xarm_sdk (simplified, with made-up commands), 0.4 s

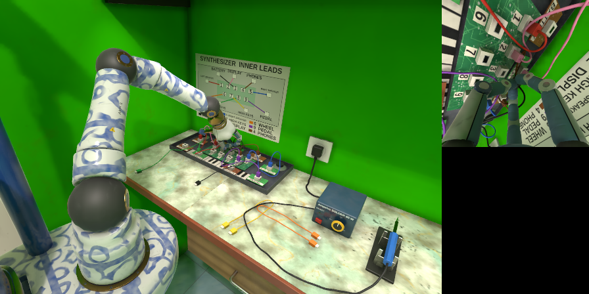R 652 195 943, 59 8 -80, 79 11 60, 4, tips 0 -5 142, 12 1 145, -13 2 145. Base. Camera -34 -445 1427, 61 63 -47, 73 -68 3
arm.set_servo_cartesian([651.6, 195.3, 943.1, 143.3, -0.1, 98.0])
arm.set_gripper_position(21)
arm.move_thumb(0.0, -4.8, 141.9)
arm.move_index(11.8, 1.3, 145.2)
arm.move_middle(-12.5, 1.8, 145.1)
base.move(0.0, 0.0, 0.0)

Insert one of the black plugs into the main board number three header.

arm.set_servo_cartesian([638.0, 193.1, 938.1, 143.3, -0.1, 98.0])
arm.set_gripper_position(0)
arm.move_thumb(0.0, -0.4, 139.2)
arm.move_index(-7.2, -4.4, 134.3)
arm.move_middle(5.8, -3.4, 134.9)
base.move(0.0, 0.1, 0.0)
